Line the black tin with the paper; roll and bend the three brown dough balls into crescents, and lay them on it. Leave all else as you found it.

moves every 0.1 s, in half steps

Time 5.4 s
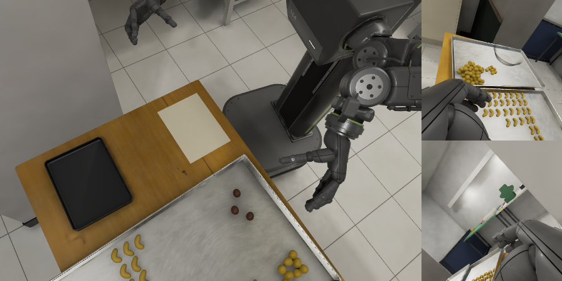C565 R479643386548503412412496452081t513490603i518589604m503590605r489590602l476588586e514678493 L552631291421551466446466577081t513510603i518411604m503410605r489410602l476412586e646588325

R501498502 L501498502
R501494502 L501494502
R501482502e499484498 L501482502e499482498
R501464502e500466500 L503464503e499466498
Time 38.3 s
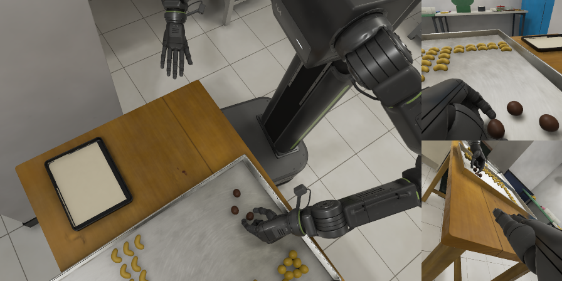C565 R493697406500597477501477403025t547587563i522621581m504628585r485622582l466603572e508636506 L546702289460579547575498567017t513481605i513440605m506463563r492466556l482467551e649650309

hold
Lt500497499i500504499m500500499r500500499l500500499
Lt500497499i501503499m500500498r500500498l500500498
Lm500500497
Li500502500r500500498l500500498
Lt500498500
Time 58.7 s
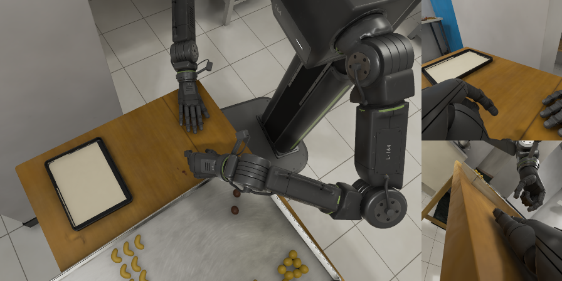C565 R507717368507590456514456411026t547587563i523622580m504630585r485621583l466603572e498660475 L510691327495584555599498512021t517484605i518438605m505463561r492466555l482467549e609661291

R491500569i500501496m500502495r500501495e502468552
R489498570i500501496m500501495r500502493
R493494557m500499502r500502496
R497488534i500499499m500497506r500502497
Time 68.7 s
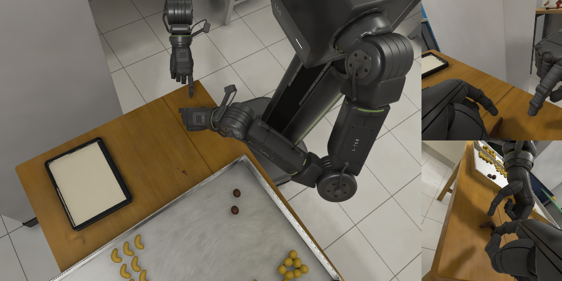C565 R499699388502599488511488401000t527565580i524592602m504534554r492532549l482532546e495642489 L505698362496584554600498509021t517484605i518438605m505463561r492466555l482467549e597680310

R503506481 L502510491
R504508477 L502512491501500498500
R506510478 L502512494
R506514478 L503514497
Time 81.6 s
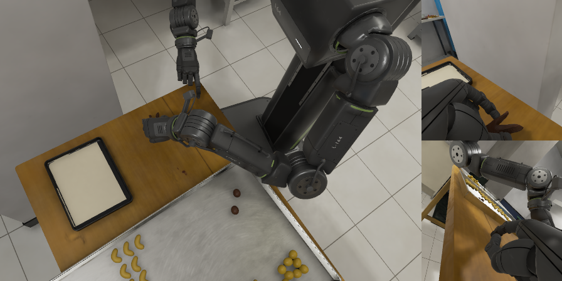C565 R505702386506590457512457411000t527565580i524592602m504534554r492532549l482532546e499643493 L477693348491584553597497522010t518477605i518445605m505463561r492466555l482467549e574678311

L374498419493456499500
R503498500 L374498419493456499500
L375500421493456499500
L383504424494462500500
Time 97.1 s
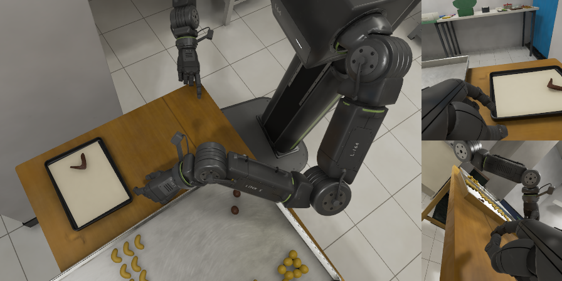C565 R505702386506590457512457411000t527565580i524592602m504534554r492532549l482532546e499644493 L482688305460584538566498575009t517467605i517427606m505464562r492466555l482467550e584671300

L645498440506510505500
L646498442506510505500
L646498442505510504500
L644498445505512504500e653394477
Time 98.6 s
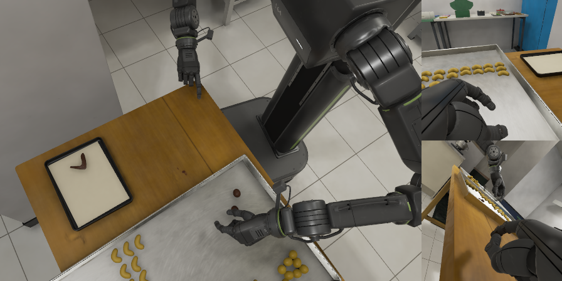C565 R505702386506590457512457411000t527565580i524592602m504534554r492532549l482532546e499643493 L529687286460579547574498567009t517467605i517427606m505464562r492466555l482467550e638645295

L500498503
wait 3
Ri500501500
Rt505503500i500506498m500498506r500499501
Rt513508497i500515492m500507534r500498517l501497504
Rt517514491i499520487m499546552r498521546l497505528
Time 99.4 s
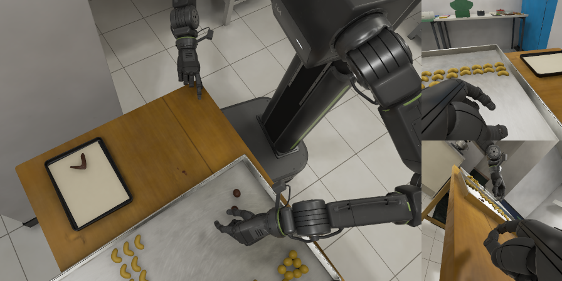C565 R505702386506590457512457411000t536570579i524602597m504533575r492529559l483530549e499643493 L529687286460579547574498567009t517467605i517427606m505464562r492466555l482467550e637645295

Rt515517485i498519486m500587531r495568545l488536541
Rt508515484i498512490m499587499r494587518l482569522
Rt505509488i499507494m499550484l485562502
Rt498506494i500505495
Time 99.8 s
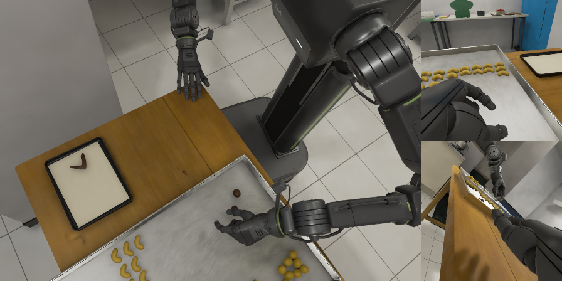C565 R505702386506590457512457411022t549586562i522618584m504623591r486613590l465594580e499643493 L529687286460579547574498567009t517467605i517427606m505464562r492466555l482467550e637645295

Rt498502499m500506494r500509493l501513489
Rt498500501i500502497m500505495r500507494 L505500504t496513500i496512500
Rt499500501i500502498r500505495l501504496 L509506508t496515500
Rm500502498 L518514516
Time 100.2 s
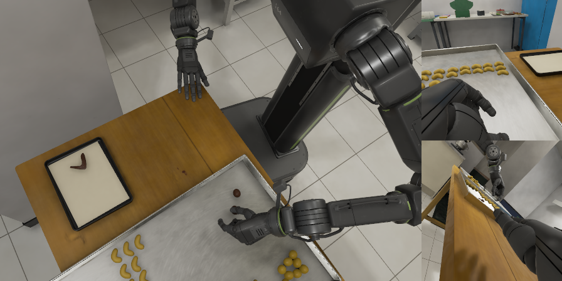C565 R505702386506590457512457411025t547587562i522621581m504628586r486621583l466602572e499643493 L530688287460579547574498567015t514478605i514437606m505464562r492466555l482467550e638646295

Rr499502497l500501499 L527526526t498506499
Rr499502497l500501499 L536538532i499501500
Rt501500500r500502497 L530542529
Ri500499500 L524542521
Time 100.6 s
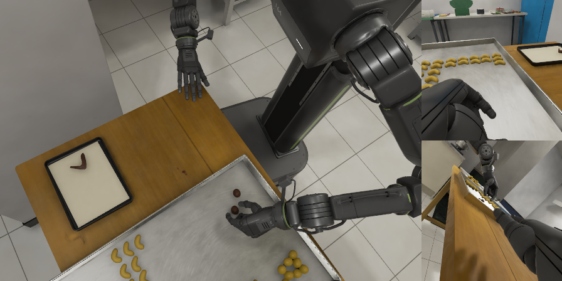C565 R505702386506590457512457411025t547587562i522622580m504629586r485620585l466603571e499643493 L535695291460579547574498567018t513482604i513439606m505464562r492466555l482467550e642648301

Rr500502497 L514538512
Rt499500500i500499501 L508536507
L503526503
L502520501
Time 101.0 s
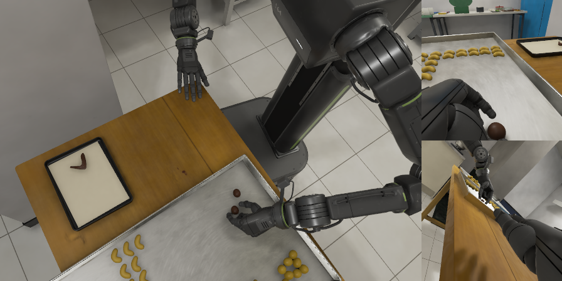C565 R505702386506590457512457411025t546587562i522621581m504629586r486619585l466603571e499643493 L536701292460579547574498567018t513482604i513439606m505464562r492466555l482467550e643650303

hold
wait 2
Li500502499
Lt500495500i500506499
Li500506500
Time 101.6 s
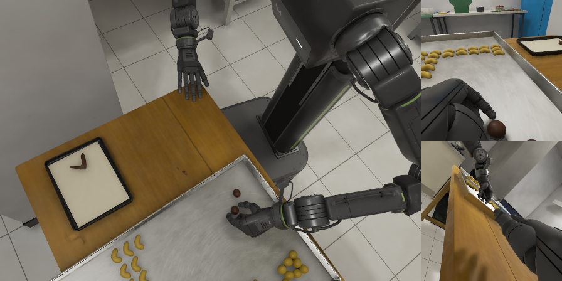C565 R505702386506590457512457411025t546587562i522621581m504629586r486619585l466603571e499643493 L536702292460579547574498567016t513481604i513441605m505464562r492466555l482467550e642651303

Li500504500
Lt500501500i500499500
Lt500497499i500502499m500500499r500500499l500500499
Lm500500498r500500498
Lt500497500i500503500l500500498
Lt500500501i500500501m500500501r500500501l500500501
Lt500499500i500501500r500500501
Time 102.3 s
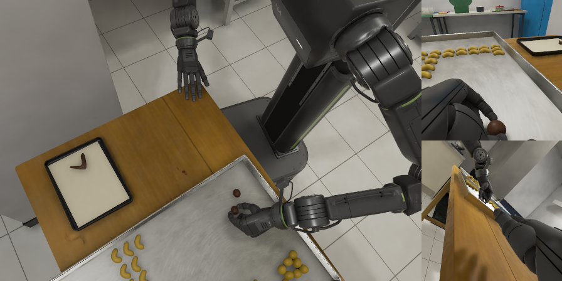C565 R505702386506590457512457411025t546587562i522621581m504629586r486620585l466603571e499643493 L536701292460579547574498567009t513476604i513445605m505464561r492466555l482467549e642651303

Lt500498500i500502500m501500500r499500500l500500501
Lt500497499i500503499m500500499r500500498l500500499
Lm500500498
R502500501 L502490501l500499498
R502504501 L502474501t500498500
R502510501 L498454509500502500500m500500499
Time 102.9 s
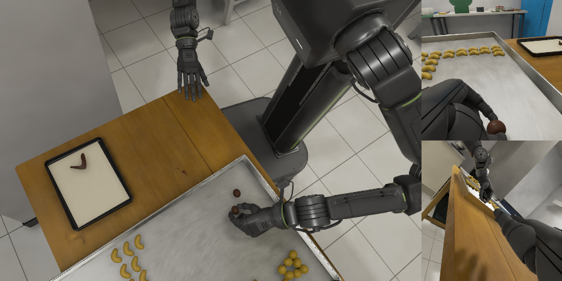C565 R505702386506590457512457411025t546587562i522621581m504629586r485620584l466603571e499644493 L536700292460579547574498567007t513475604i513447605m505464560r492466553l482467548e643650303

R500514503 L493436518500506500500e502476486
R500518503 L478438544498518499500e487474470
R500518503 L457454579496534499500r500499499e462472449
R500520503 L440472612494548498500
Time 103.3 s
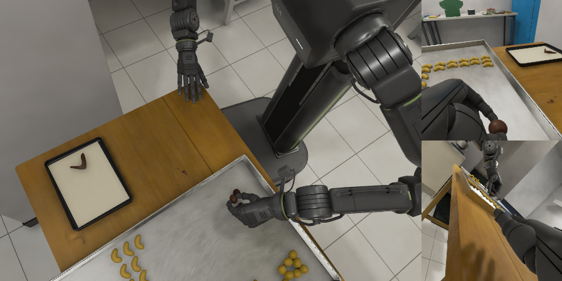C565 R505705386506590457512457411025t546587562i522621581m504629586r485620584l466603571e498644492 L532690299465580549580498559007t513474604i513447605m505464559r492466553l482466547e641646298

R499520502e510520501 L433486632494556498500
R499520502 L431494637493558496500e388504437
R500520503 L431498637493558496500e380554470
R502516504 L435506629494550498500
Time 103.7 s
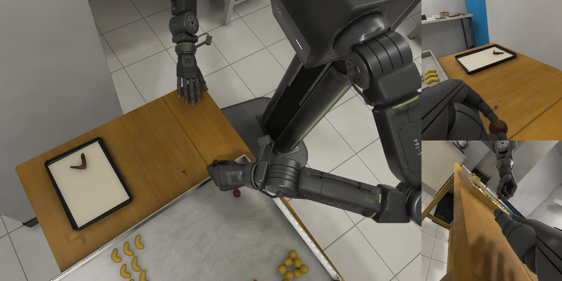C565 R505709386506590457512457411025t546587562i522621581m504629586r485620584l466603571e500648492 L521689322485583554595498530006t513474604i513447605m505464559r492465552l482466547e623648288

R503512503 L440518620496538499500
R502508501 L449532607497524500500
L454540595
L463544576
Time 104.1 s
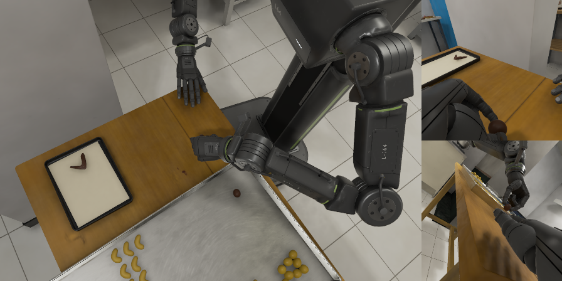C565 R505711386506590457512457411025t546587562i522621581m504629586r485620584l466603571e501649492 L511694341495584554599497513006t513474604i513447605m505464559r492465552l482466547e607665294

L474544557
L487536534
Rr500502497 L496526517
L500516506
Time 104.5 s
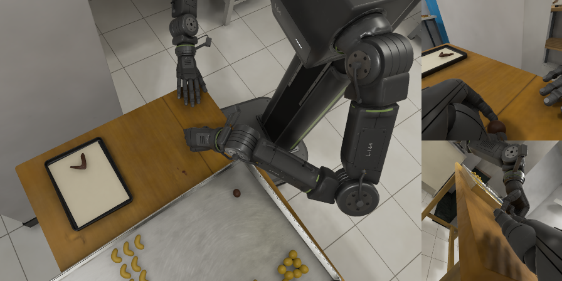C565 R505711386506590457512457411025t546587562i522621581m504629586r485620584l466603571e501650492 L508701349495584555599498512006t513474604i513447605m505464559r492465552l482466547e603672300

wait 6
R502498501
hold
hold
Lt501503500i500499500
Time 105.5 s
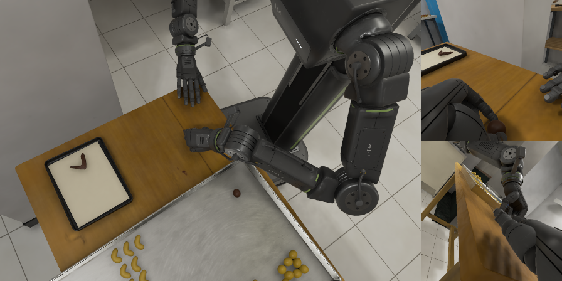C565 R505711387506590457512457411025t546587562i522621581m504629586r486620584l466603571e501649492 L508702349495584554599498512006t513474604i513447605m505464559r492465552l482466547e603672300

hold
Lt501504501
Lt501504500
Lt501504500i500499500
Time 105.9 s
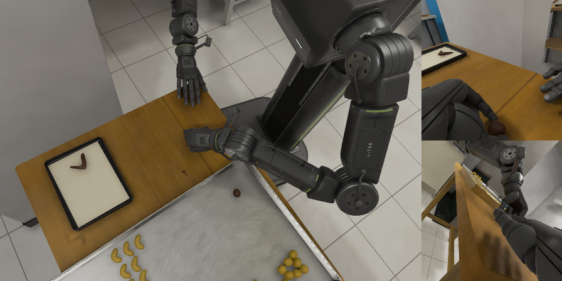C565 R505711387506590457512457411025t546587562i522621581m504629586r486620584l466603571e501649492 L508702349495584554599498512011t514479605i513446605m505464559r492465552l482466547e603672300

Lt501503500
Lt501504500
R502500501
Lt501503500i500499500
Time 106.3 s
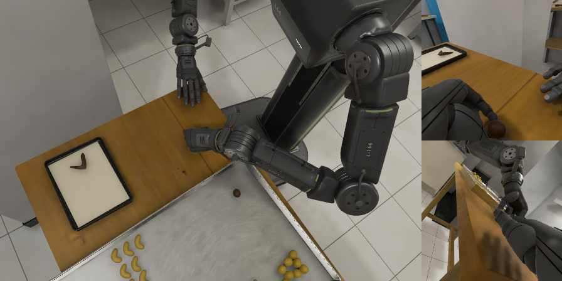C565 R505711387506590457512457411025t546587562i522621581m504629586r486620584l466603571e501650492 L508702349495584554599498512016t515483605i513445605m505464559r492465552l482466547e603672300

hold
R500498500 Lt501501500
hold
Lt501500500i500499500
hold
L500498500t501500500i504494500
L500488500i504494501
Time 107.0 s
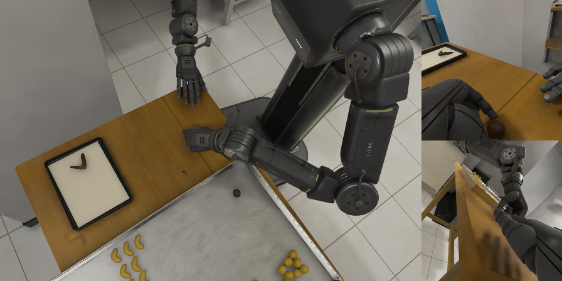C565 R504711387506590457512457411025t546587562i522621581m504629586r486620584l466603571e501650492 L508702349495584554599498512019t517484605i515441605m505464559r492465552l482466547e603672300

L503476497
R504498493 L504462480
R504500483 L508454457
R508500467 L510458424
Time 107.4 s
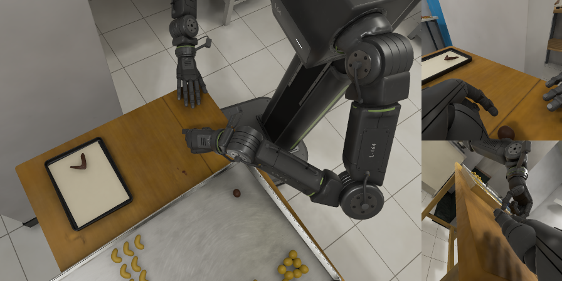C565 R505711385506590457512457411025t546587562i522621581m504629586r486621584l466603571e500649491 L508695344495584554599498512020t517484605i517438606m505464559r492465552l482466547e603669297

R510498453 L514466401500500500500
R511498451 L515476407
R507498461 L512482428
R504498480 L509488460
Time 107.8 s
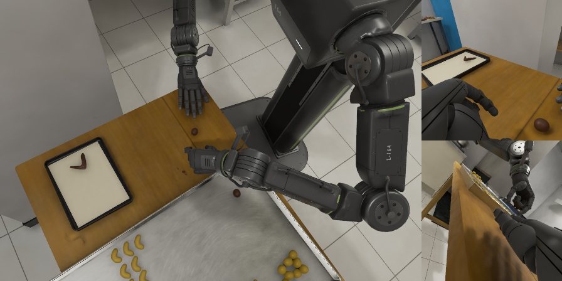C565 R506711377506590457512457411025t546587562i522621581m504629586r486621583l466603571e499654485 L510691329495584554599498513020t517484605i517438606m505464559r492465552l482466547e608659289

R502498491
Rr500501498
hold
hold
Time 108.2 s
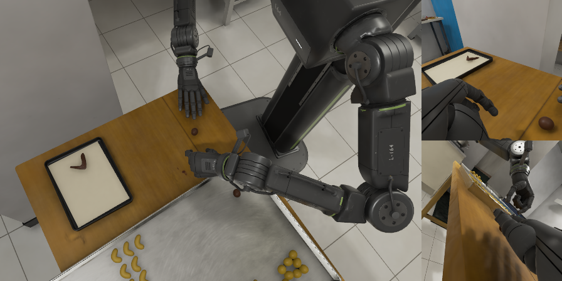C565 R506711376506590457512457411025t546587562i522621581m504629586r486620585l466603571e499655485 L511691328495584554599498513020t517484605i517438606m505464559r492465552l482466547e609657288

R503500487
R505500470
R506502450
R509502438
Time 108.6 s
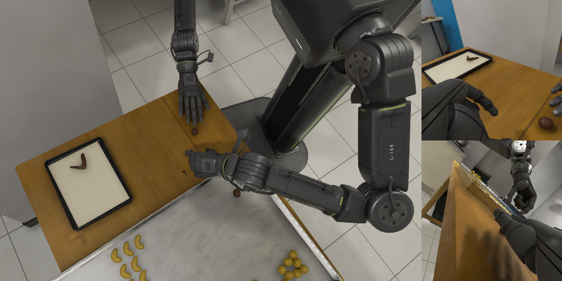C565 R507711370506590457512457411025t546587562i522621581m504629586r486620585l466603571e500659481 L511691328495584554599498513020t517484605i517438606m505464559r492465552l482466547e609657288

R509510441
R508514451
R506518468
R504514480
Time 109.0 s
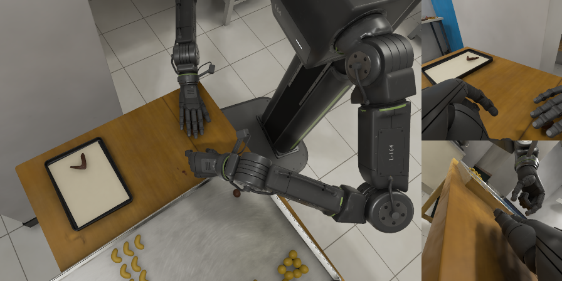C565 R508714362506590457512457411025t546587562i522621581m504629586r486620585l466603571e501665473 L511691328495584554599498513020t517484605i517438606m505464559r492465552l482466547e609657288

R504512477
R505510470
R506508463
R506506466 L500500500
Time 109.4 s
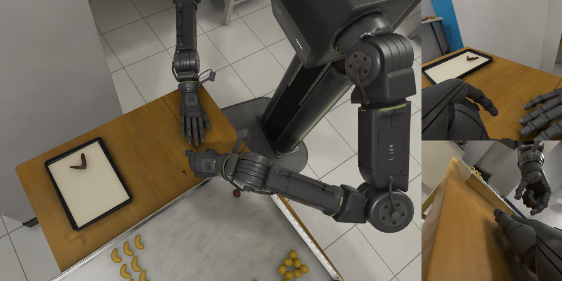C565 R509716356506590457513457411025t546587562i522621581m504629585r486620585l466603571e501667468 L511691328495584554599498513020t517484605i517438606m505464559r492465552l482466547e609657288

R504502490
R499500520
R494498553
R492498573m500499501
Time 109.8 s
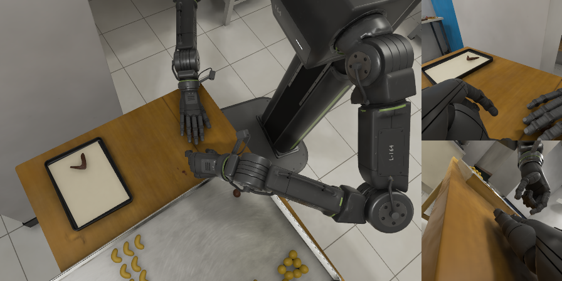C565 R508716360506590457512457411025t546587562i522621581m504630584r486620585l466603571e501667469 L510691327495584554599498513020t517484605i517438606m505464559r492465552l482466547e609657288

R491496572
R494496556m500498502
R499500520m500498503
R503504484m500497504
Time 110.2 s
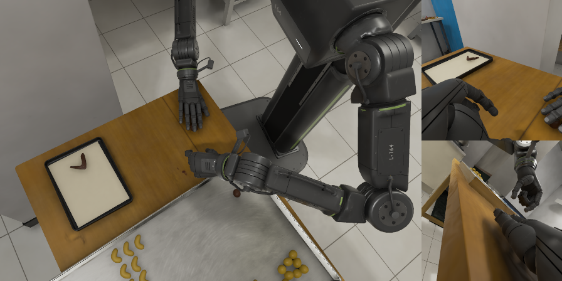C565 R507715368506590457512456411026t546587562i522621581m504631583r486620584l466603571e500661477 L510691328495584554599498513020t517484605i517438606m505464559r492465552l482466547e609657288

R509508447
R512510428m500496505
R512508428
R509506444
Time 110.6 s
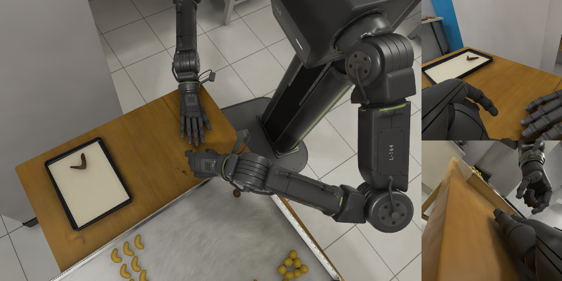C565 R509717356506590457513456411025t546587562i522621581m504629586r486620584l466603571e501667468 L510691327495584554599498513020t517484605i517438606m505464559r492465552l482466547e609657288

R505504476
R500502506r499502497
R495500536r499502497
R493498557r499504495
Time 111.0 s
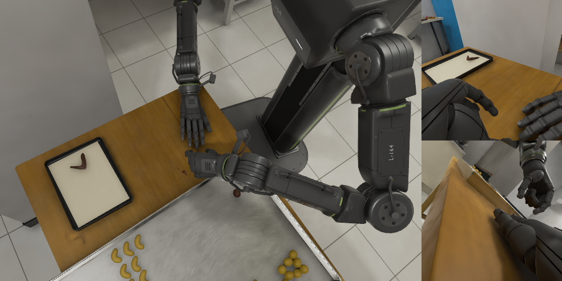C565 R508717357506590457513456411025t546587562i522621581m504628586r485620584l466603571e502668467 L510691327495584554599498513020t517484605i517438606m505464559r492465552l482466547e609657288

R491496569r500504494
R491496572r500503496
R493496560
R496498541
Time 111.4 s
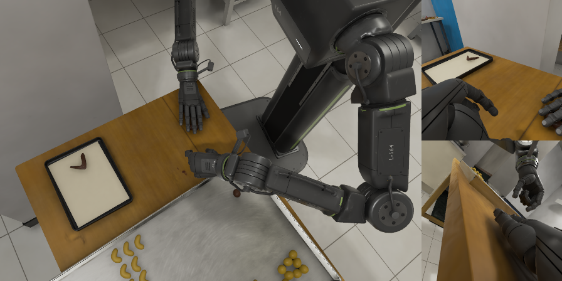C565 R507716368506590457512456411025t546587562i522621581m504629585r485622582l466603571e500662476 L510691327495584554599498513020t517484605i517438606m505464559r492465552l482466547e609657288

R501500511
R504504480
R511508448
R512508428m500497503
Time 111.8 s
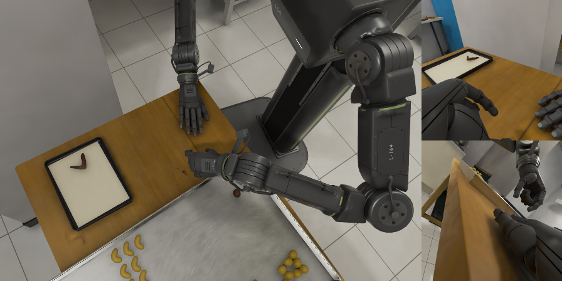C565 R508717364506590456512456411025t546587562i522621581m503629585r485622581l466603571e500663474 L510691328495584554599498513020t517484605i517438606m505464559r492465552l482466547e609657288

R512508428
R509506444m500497503r500502497
R503502476
R500502506m500498502
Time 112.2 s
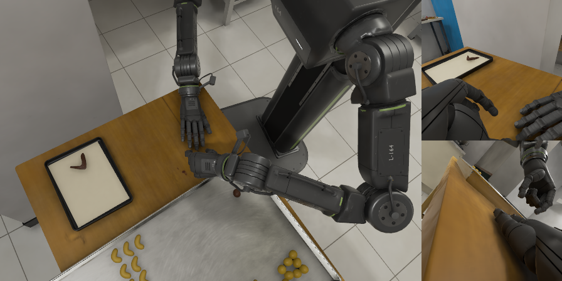C565 R509717355506590457512456411025t546587562i522621581m504628586r485622581l466603571e502668466 L510691327495584554599498513020t517484605i517438606m505464559r492465552l482466547e609657288

R495500536r500502497
R493498557r500502496
R491496569r500502496
R491494572r500502495
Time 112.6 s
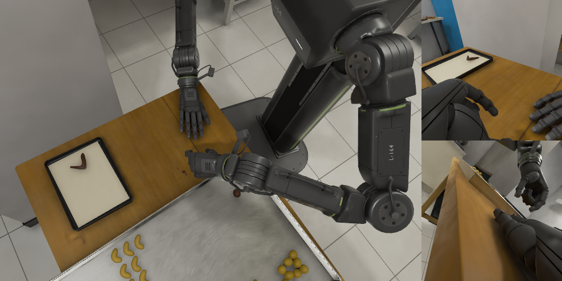C565 R507717364506590457513456411025t546587562i522621581m504628586r485623581l466603571e501665472 L510691327495584554599498513020t517484605i517438606m505464559r492465552l482466547e609657288

R493492560m500499501r500502495
R496492544r500503494
R498494527r500503493
Ri500499501r500502497
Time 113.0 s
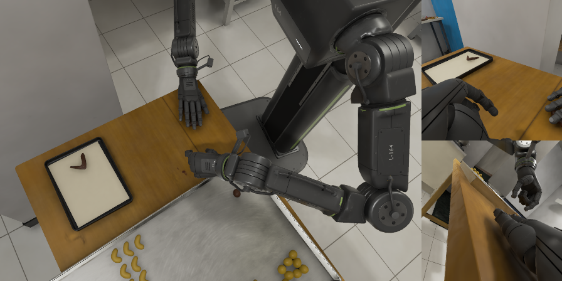C565 R507716371506590457513456411025t546587562i522621581m504628586r485625578l466603571e499659479 L510691327495584554599498513020t517484605i517438606m505464559r492465552l482466547e609657288

R500498506r501500500
Rr500499501
hold
Rm499499502
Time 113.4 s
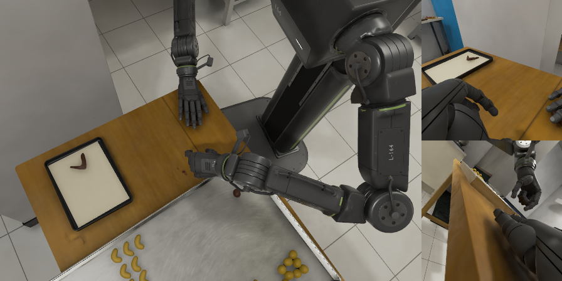C565 R507716371506590457512456411025t546587562i523620581m504628586r485622582l466603571e499659479 L510691327495584554599498513020t517484605i517438606m505464559r492465552l482466547e609657288

hold
R501500498
R503504484
R506510468r500502497
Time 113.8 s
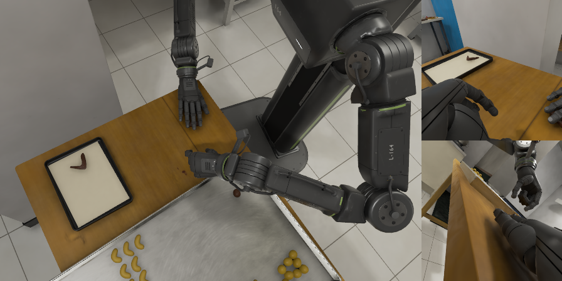C565 R507716369506590457512456411025t546587562i522620581m503629586r485622582l466603571e499659478 L510691328495584554599498513020t517484605i517438606m505464559r492465552l482466547e609657288

R509512444r500502496
R512512428m501498502r500502496
R512508428r500502496
R509504444r500502495
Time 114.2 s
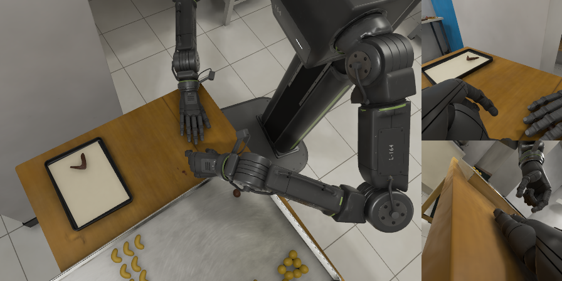C565 R508717358506590457512456411025t546587562i522620581m504628586r485623581l466603571e501666469 L510691327495584554599498513020t517484605i517438606m505464559r492465552l482466547e609657288

R504502480r500503494
R500502518m500499501r500503493
R494500556r500503493
R490496579r500500498
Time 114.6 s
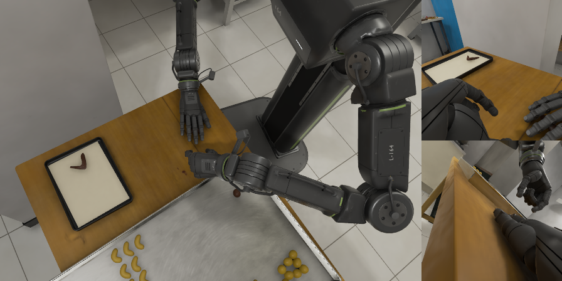C565 R508717361506590457512456411025t546587562i523620581m504629586r485625575l466603571e501666470 L510691327495584554599498513020t517484605i517438606m505464559r492465552l482466547e609657288

R490494579r500499502
R492494564r500497505
R497490540
R499482520r500498504
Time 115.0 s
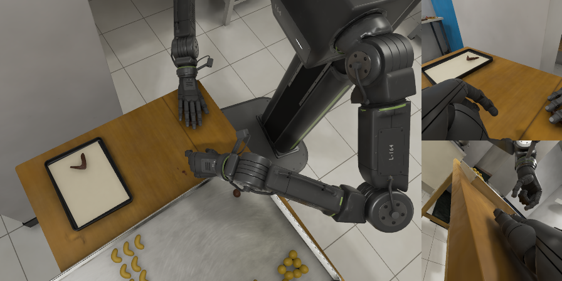C565 R506716371506590457512456411025t546587562i523621581m504629585r485623579l466603571e499659479 L510691327495584554599498513020t517484605i517438606m505464559r492465552l482466547e609657288

R500466516r500498503
R500450518
R499440526m500501499
R499440528
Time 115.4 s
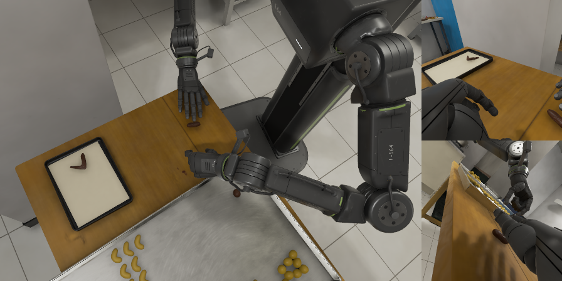C565 R506708375506590457512457411024t546587562i522620582m504628586r485621582l466603571e500656483 L510691327495584554599498513020t517484605i517438606m505464559r492465552l482466547e609657288

R499458523
hold
hold
hold
